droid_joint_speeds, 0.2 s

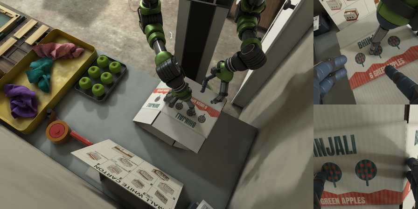R joints -30 -5 111 -151 76 -44, 400 24 135, 0 2 -100, -26 -96 -2, 126, tips 0 -76 145, 12 75 147, -12 75 146. L joints 6 -28 140 42 -107 38, 363 136 230, 61 -24 -75, -64 -71 -30, 62, tips 0 40 146, 12 -39 147, -12 -39 147. Torso joints 754. Base. Camera 855 63 1062, -41 -14 -90, -30 95 -1

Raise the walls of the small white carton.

[0.00, 0.00, 0.00, 0.00, 0.00, 0.00, 0.00, 0.000, 0.000, 0.000, 0.000, 0.000, 0.000, 0.000, 0.000, 0.000, -0.36, -0.38, 0.10, -0.03, 0.15, -0.79, 0.68, 0.000, -0.039, 0.000, 0.000, 0.036, 0.000, 0.000, 0.036, 0.000, 0.000, 0.000, 0.000, 0.00]
